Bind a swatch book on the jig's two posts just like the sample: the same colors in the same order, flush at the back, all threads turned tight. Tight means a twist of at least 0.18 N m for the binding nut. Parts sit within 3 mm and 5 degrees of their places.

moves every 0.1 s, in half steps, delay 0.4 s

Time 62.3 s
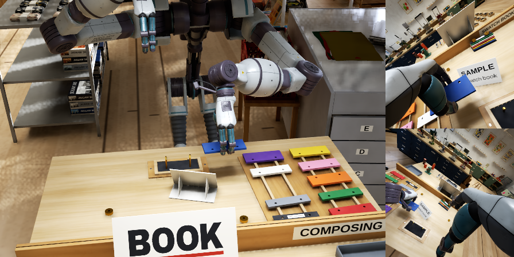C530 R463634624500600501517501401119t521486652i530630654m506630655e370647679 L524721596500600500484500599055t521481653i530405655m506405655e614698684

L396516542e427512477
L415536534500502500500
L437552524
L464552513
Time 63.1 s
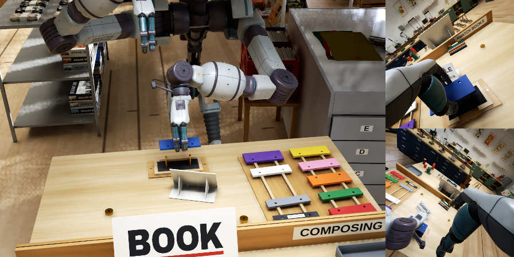C530 R462635624500600501517501401119t521486652i530630654m506630655e370647679 L485729610500600500487500599055t521481653i530405655m506405655e588703676

hold
hold
hold
hold
L500500500
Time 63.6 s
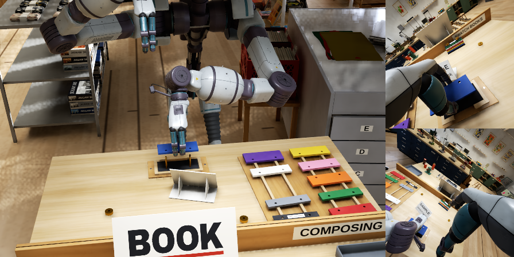C530 R463634624500600501517501401119t521486652i530630654m506630655e370647679 L484733611500600500487500599055t521481653i530405655m506405655e586706676

L498504500
L498510500500502500500
L498512500
L500512500
L500510500
L500512500
L500512500
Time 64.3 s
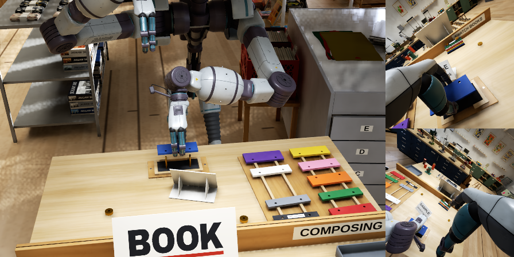C530 R463634624500600501517501401119t521486652i530630654m506630655e370647679 L484734611500600500488500599055t521481653i530405655m506405655e586707677

L500512500498502500500e507500503
L500510500
L500510500
L500512500
